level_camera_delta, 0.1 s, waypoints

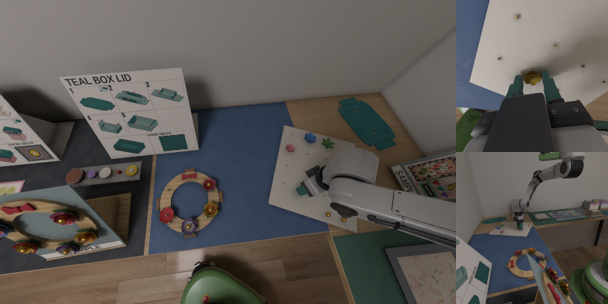R 278 547 104, 0 100 0, 91 1 42, 42. Base. Head 29 66. Camera 575, 0 91 41, 100 0 0

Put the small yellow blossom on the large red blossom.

R500502500500501499500 B501500500 E498499
